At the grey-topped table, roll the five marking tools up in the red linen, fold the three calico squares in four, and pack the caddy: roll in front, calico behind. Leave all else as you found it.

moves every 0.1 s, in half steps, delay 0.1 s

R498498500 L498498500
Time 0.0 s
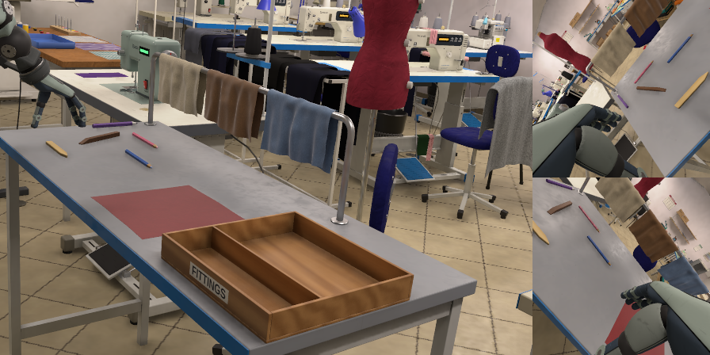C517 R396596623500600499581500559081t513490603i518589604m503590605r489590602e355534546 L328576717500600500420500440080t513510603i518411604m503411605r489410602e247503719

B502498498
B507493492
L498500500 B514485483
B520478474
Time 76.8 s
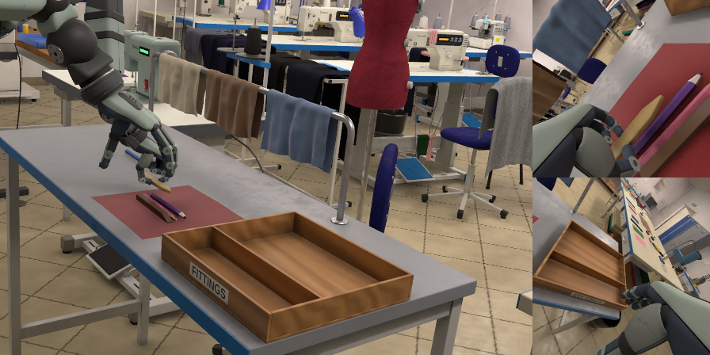C517 R461579501500600500600500505081t513490603i518589604m503590605r489590602e385516459 L455623615500600500419500442007t515475590i515449591m506462554r491464548e421513616

L522500456e507522491
L518506464e511528495
L514512475e511528495
L507516487
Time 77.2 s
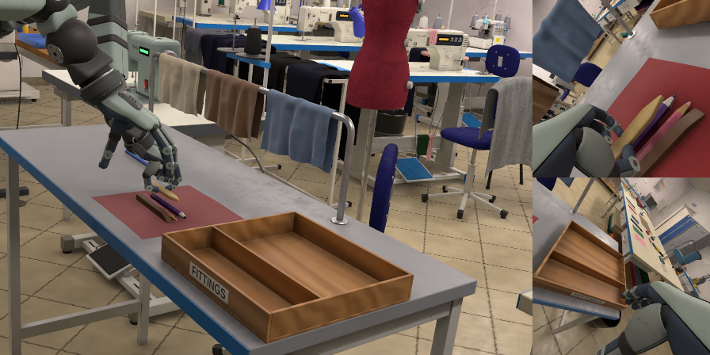C517 R461579501500600500600500505081t513490603i518589604m503590605r489590602e385516459 L460625606500600500419500441007t515475590i515449591m506462554r491464548e422518614

L500514498
L498508502
hold
hold
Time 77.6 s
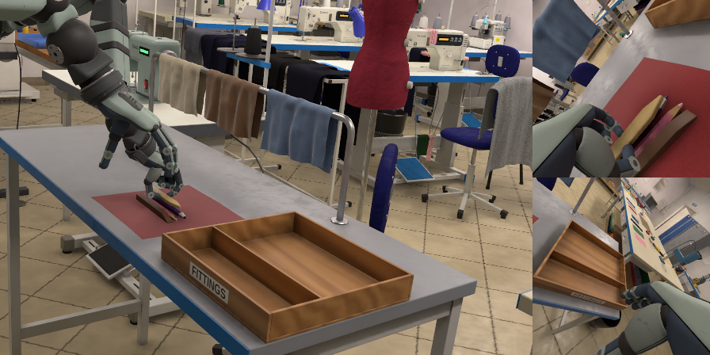C517 R461579501500600500600500505081t513490603i518589604m503590605r489590602e385516459 L460627606500600500419500442007t515475590i515449591m506462554r491464548e423520614

hold
hold
hold
L498498504
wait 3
L498502502
L498506502
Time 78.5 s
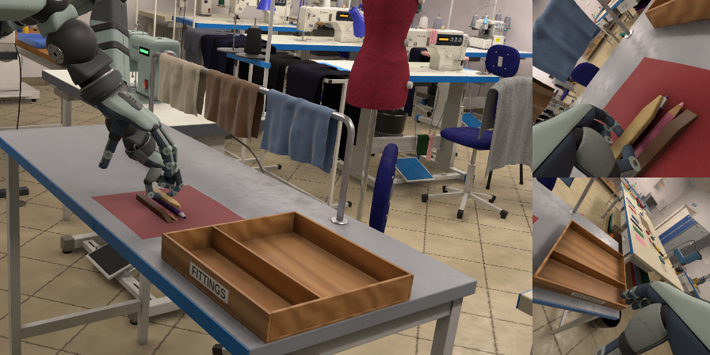C517 R461579501500600500600500505081t513490603i518589604m503590605r489590602e385516459 L460627606500600500419500442007t515475590i515449591m506462554r491464548e423520614

L498508500
L498508500
hold
L498502502t500497499i500503499e505512511
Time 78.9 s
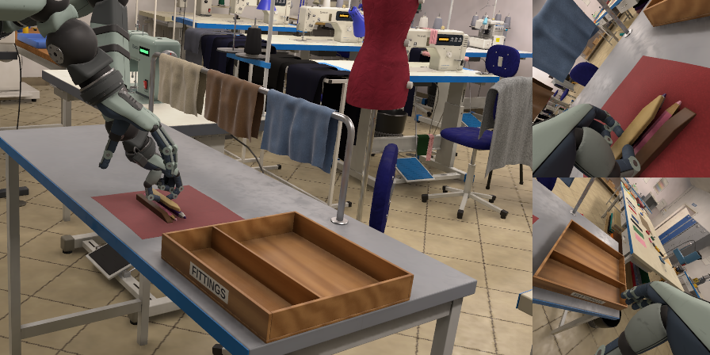C517 R461579501500600500600500505081t513490603i518589604m503590605r489590602e385516459 L460629606500600500419500442007t515475590i515449591m506462554r491464548e423521613

L498502502t500499500i500501500
Lt500501500i500499500
hold
Lt500501500
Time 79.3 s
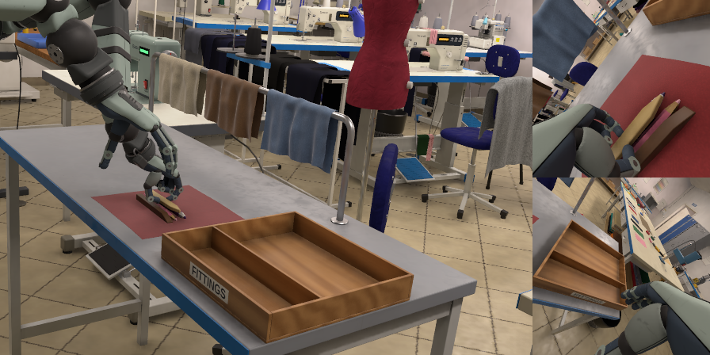C517 R461579501500600500600500505081t513490603i518589604m503590605r489590602e384517459 L460629606500600500419500442008t515476591i515447592m506462554r491464548e424522615

Lt500502500i500499500
Lt500504500i500497500
Lt500504500i500496500
Lt499502500i499496500m500501503r500501502
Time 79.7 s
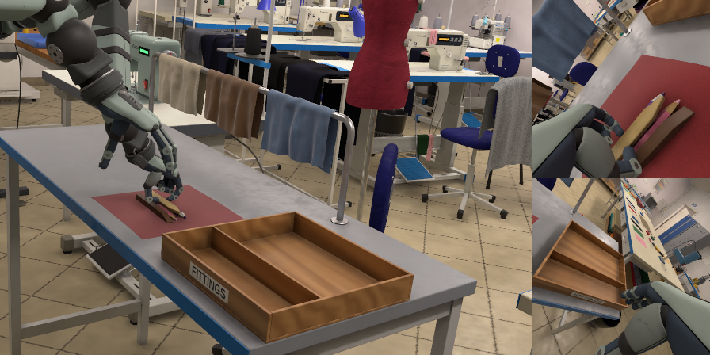C517 R461579501500600500600500505081t513490603i518589604m503590605r489590602e384517459 L460629606500600500419500442012t515479591i515446592m506462554r491464548e424522615

Lm500500505r500501504
Lm500501506r500502505
Lt500499500m500500505r500501505
hold
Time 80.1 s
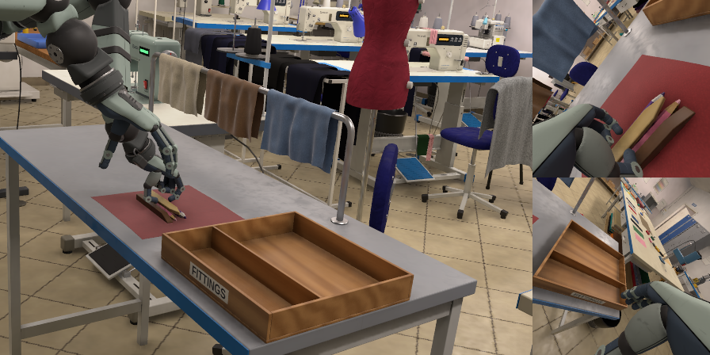C517 R461579501500600500600500505081t513490603i518589604m503590605r489590602e384517459 L460629606500600500419500442015t514480591i514442592m506463559r492466552e424522615

Lm500500502r500500502
hold
Lr500500501
hold
L498496502
L498486502
L498472504
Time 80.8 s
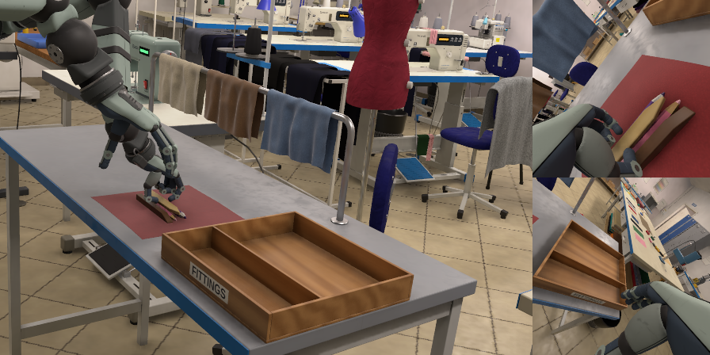C517 R461579501500600500600500505081t513490603i518589604m503590605r489590602e384517459 L460628606500600500419500442014t514479591i514442592m506463562r492466556e424521615

L492462515
L489460533
L478474560
L472488582
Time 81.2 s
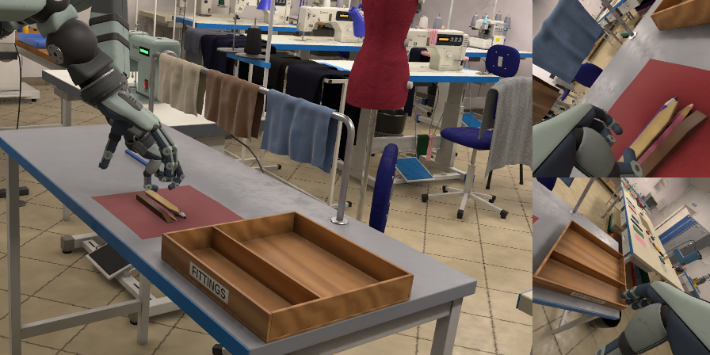C517 R461579501500600500600500505081t513490603i518589604m503590605r489590602e384517459 L459621610500600500419500442014t514479591i514442592m506463562r492466556e422514621

L467496591500502500500
L467500591
L467500593
L467500591
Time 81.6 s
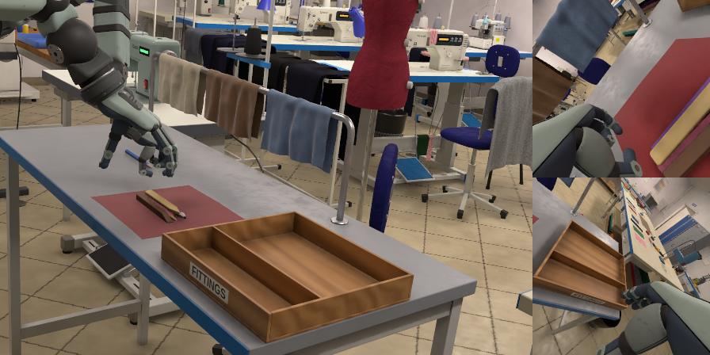C517 R461579502500600500600500505081t513490603i518589604m503590605r489590602e384517459 L452621630500600500418500442014t514479591i514442592m506463562r492466556e421510636

L467502591
L467502591500502500500
L467500591e466496599
L467500591
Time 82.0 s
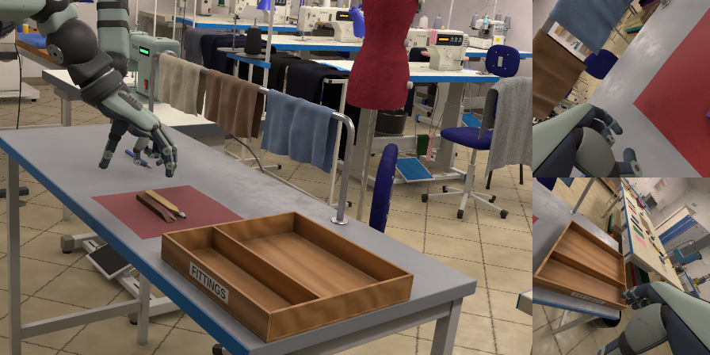C517 R461579501500600500600500505081t513490603i518589604m503590605r489590602e384517459 L445621649500600500418500443014t514479591i514442592m506463562r492466556e416509654

L467500591
L467500589t500499500
L467502589500502500500
L467502589
